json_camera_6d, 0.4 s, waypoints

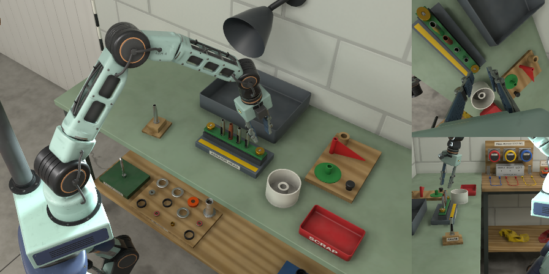R 179 -15 1498, 24 57 79, 84 -53 12, 40. Base. Camera 2025, -1 -70 -71
{"arm": {"position": [0.179, -0.015, 1.498], "rotation": [-0.486, -0.631, 0.605, 0.840, -0.529, 0.123], "gripper": 0.040}, "base": [0.000, 0.000, 0.000]}

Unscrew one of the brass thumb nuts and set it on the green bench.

{"arm": {"position": [0.182, 0.003, 1.515], "rotation": [0.297, -0.759, 0.579, 0.944, 0.145, -0.295], "gripper": 0.040}, "base": [0.000, 0.000, 0.000]}
